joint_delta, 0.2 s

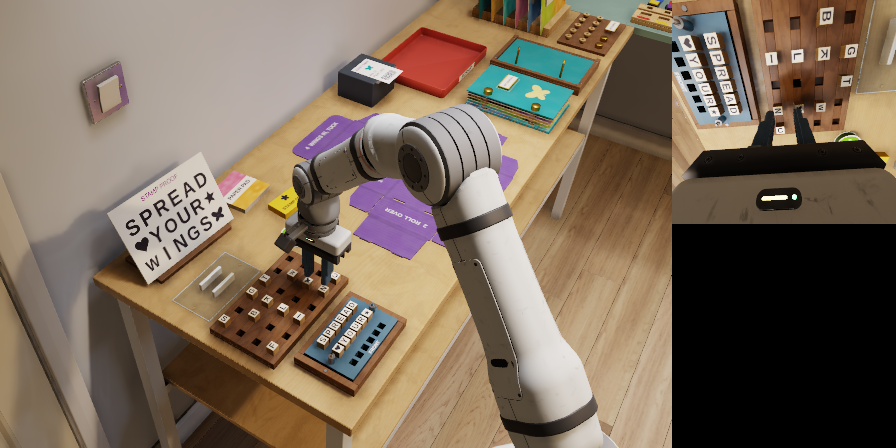R joints 26 40 96 0 44 -116, 574 -250 70, 0 0 -100, 100 -1 0, 27. Torso joints 478. Base. Camera 99 466 993, 38 -63 -68, -84 -54 2

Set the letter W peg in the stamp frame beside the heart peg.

R483559403501536517500 B500500500
